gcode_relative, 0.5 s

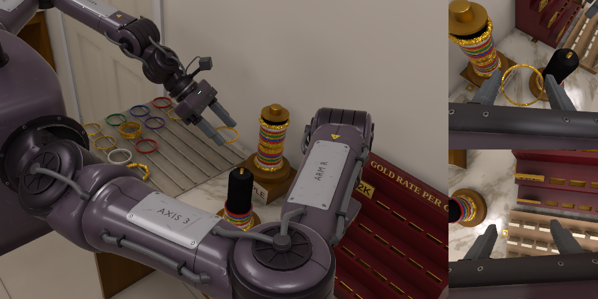R 474 -345 168, 19 20 -96, 21 -97 -15, 78. L 504 -40 208, 37 -67 -64, -87 -48 0, 64. Base. Camera -62 -659 797, 54 59 -61, 76 -65 5

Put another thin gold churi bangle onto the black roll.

T1 G91 G1 X0.0 Y-0.3 Z-0.1
T2 G91 G1 X-37.0 Y-92.3 Z-0.3 A0.0 B0.1 C-0.7 S60.0
